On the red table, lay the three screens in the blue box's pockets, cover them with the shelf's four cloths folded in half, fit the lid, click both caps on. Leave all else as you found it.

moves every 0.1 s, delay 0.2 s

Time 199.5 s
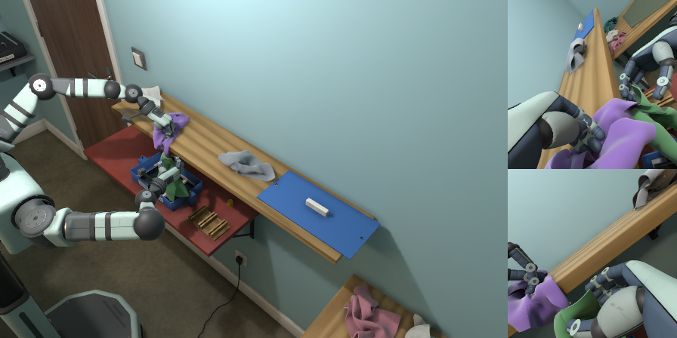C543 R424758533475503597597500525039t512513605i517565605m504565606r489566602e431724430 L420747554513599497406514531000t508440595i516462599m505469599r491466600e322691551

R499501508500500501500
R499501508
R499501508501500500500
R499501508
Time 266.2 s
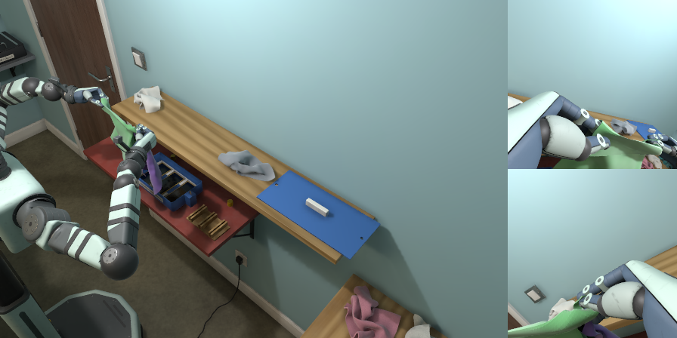C543 R408709517445506583583500555000t514543603i520547607m504536604r490538603e420718394 L372704545571518432430502428000t512469605i518459605m503461606r489461602e257720574

R493513505501496500500 L498490499511499508500
R493512504501497500500 L499491500511500508500
R493511504501497501500 L499491499511500509500
R493512505500497501500 L498491499511499509500
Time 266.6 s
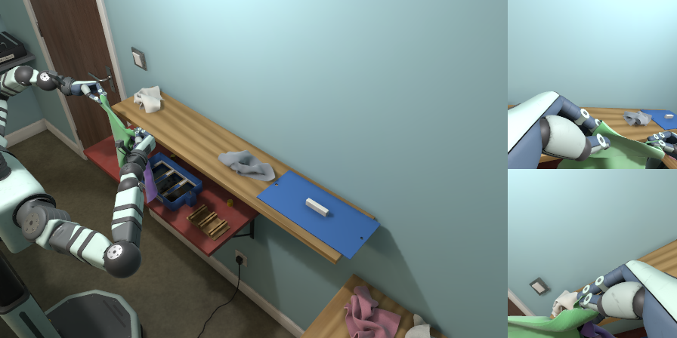C543 R405715519440505580580501560000t514543603i520547607m504536604r490538603e421719396 L372701546568538437431505428000t512469605i518459605m503461606r489461602e261712573

R493512505501497500500 L498491499511499509500
R493512505501497500500 L499491499511499509500
R493512504500497500500 L499491499511499508500
R493511504501497500500 L499492500510499508500
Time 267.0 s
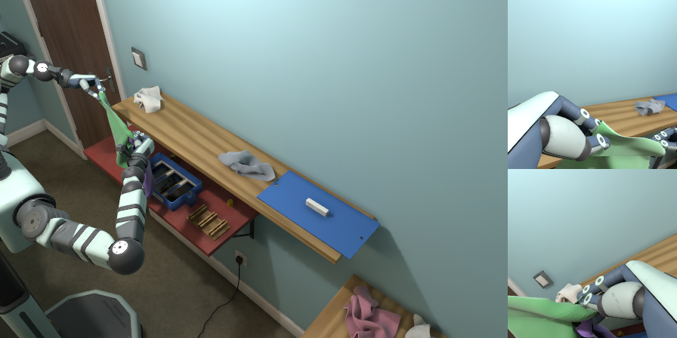C543 R402720521437503578578501563000t514543603i520547607m504536604r490538603e423720399 L371698546562557446431507428000t512469605i518459605m503461606r489461602e267702571

R494510504501497501500 L499493500509499507500
R495508503 L499494499508500506500
R496505501500498500500 L498495499506500504500e503486492
R497503500 L498497500503499502500e499490494
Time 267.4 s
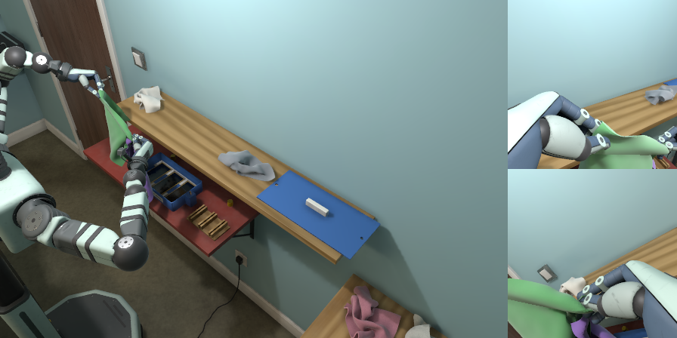C543 R399725524434502575575501566000t514543603i520547607m504536604r490538603e425720402 L371695547555571456431509429000t512469605i518459605m503461606r489461602e272692567

L498498500501500501500
R499500500 L498498500
hold
hold
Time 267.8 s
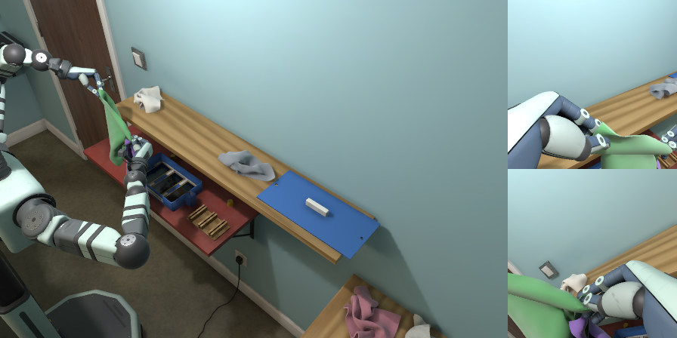C543 R398727524432502574574501568000t514543603i520547607m504536604r490538603e425721403 L371694547551576460430510429000t512469605i518459605m503461606r489461602e272688565

hold
hold
hold
hold
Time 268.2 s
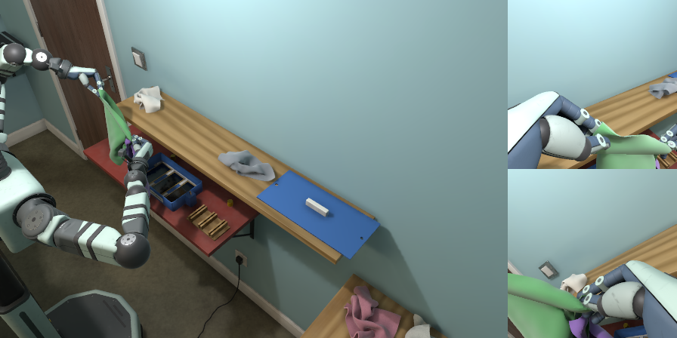C543 R399727524432502574574501568000t514543603i520547607m504536604r490538603e425720404 L371694547551576460430510429000t512469605i518459605m503461606r489461602e272688565

hold
hold
hold
hold
